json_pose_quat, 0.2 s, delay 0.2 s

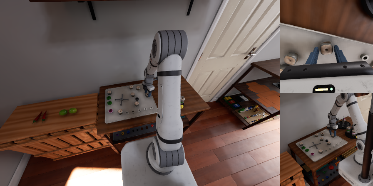R 531 -56 895, -1 0 -100, -95 -33 1, 45. Base. Camera 0 133 1527, 65 -14 -74, -22 -98 0
{"arm": {"position": [0.531, -0.056, 0.895], "rotation": [0.002, 0.814, -0.580, -0.002], "gripper": 0.045}, "base": [0.000, 0.000, 0.000]}

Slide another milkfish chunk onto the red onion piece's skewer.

{"arm": {"position": [0.532, -0.056, 0.888], "gripper": 0.042}}
